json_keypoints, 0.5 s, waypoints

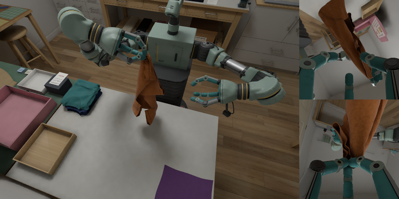R 486 -31 514, -17 89 -42, -97 -8 24, 0, tips 0 -10 143, 7 3 143, -7 1 142. L 483 184 372, -1 -93 -37, 100 -1 0, 51, tips 0 33 147, 29 -17 146, -29 -17 146. Base. Camera 911 119 863, -56 -17 -81, -28 96 0
{"right": {"points": [507.2, -137.5, 565.1, 496.3, -30.0, 511.9, 476.6, -31.6, 516.7], "thumb": [0.0, -9.7, 142.9], "index": [6.9, 3.5, 142.9], "middle": [-7.1, 1.1, 142.3]}, "left": {"points": [484.3, 295.4, 415.9, 518.1, 183.4, 371.6, 447.5, 184.4, 371.4], "thumb": [0.0, 32.9, 146.6], "index": [28.8, -16.9, 146.4], "middle": [-29.2, -16.7, 146.5]}, "base": [0.0, 0.0, 0.000]}

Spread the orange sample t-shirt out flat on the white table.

{"right": {"points": [507.3, -137.7, 565.1, 507.6, -29.3, 509.2, 465.5, -32.6, 519.5], "thumb": [0.0, 11.5, 128.6], "index": [-21.1, -12.5, 118.6], "middle": [20.3, -11.8, 119.3]}, "left": {"points": [505.3, 246.9, 411.9, 527.2, 133.2, 367.6, 465.6, 138.1, 367.7], "thumb": [0.0, 30.5, 147.2], "index": [25.7, -15.1, 147.0], "middle": [-26.3, -15.2, 147.1]}}
